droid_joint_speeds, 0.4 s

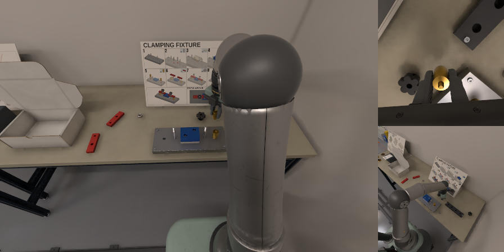R joints -27 20 -32 105 12 59 36, 515 10 57, 0 0 -100, -71 -71 0, 23. Torso joints 417. Camera 11 147 547, 66 -2 -75, -4 -100 0

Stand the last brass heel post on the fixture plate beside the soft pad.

[-0.37, -0.27, 0.06, 0.06, -0.19, 0.16, 0.51, 0.87, 0.000]
